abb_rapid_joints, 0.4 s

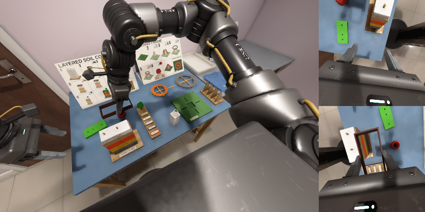R joints 108 13 -89 110 -69 16 -81, 443 17 248, -2 34 -94, 100 8 0, 58. L joints 108 55 -86 142 -72 20 -81, 369 223 232, 2 -34 -94, -100 -7 0, 74. Torso joints 687. Base. Head -25 52. Camera 118 -31 596, 56 -26 -79, -42 -91 0
T_ROB_R: MoveAbsJ [107.7,13.3,-88.7,110.1,-68.5,15.9,-81.4], vmax, fine, tool0;
T_ROB_R: g_MoveTo 58.0;
T_ROB_L: MoveAbsJ [108.3,54.5,-85.7,142.3,-72.3,19.8,-80.8], vmax, fine, tool0;
T_ROB_L: g_MoveTo 74.2;
Set_torso [686.9];
Set_base [0.0,0.0,0.0];
Set_head [-24.5,51.9];

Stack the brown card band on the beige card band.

T_ROB_R: MoveAbsJ [106.9,7.3,-85.7,119.8,-67.9,10.7,-66.3], vmax, fine, tool0;
T_ROB_R: g_MoveTo 55.2;
T_ROB_L: MoveAbsJ [108.3,54.4,-85.8,142.2,-72.4,19.8,-80.8], vmax, fine, tool0;
